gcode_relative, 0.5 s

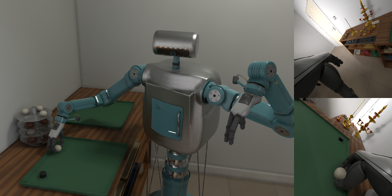R 508 -451 27, 0 0 -100, 97 26 0, 37, tips 15 20 125, 21 74 125, 4 71 125. L 358 440 402, 0 0 -100, -100 0 0, 96, tips 15 12 123, 21 -106 124, 4 -106 125. Base. Camera 1150 708 841, -71 -59 -38, -65 76 2

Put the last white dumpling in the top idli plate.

T1 G91 G1 X0.9 Y-0.7 Z19.2 A0.0 B0.0 C-0.2 S20.1
T1 M100 (thumb) 0.7 4.7 -1.0
T1 M100 (index) 0.3 -3.5 0.1
T1 M100 (middle) 0.0 0.7 0.1
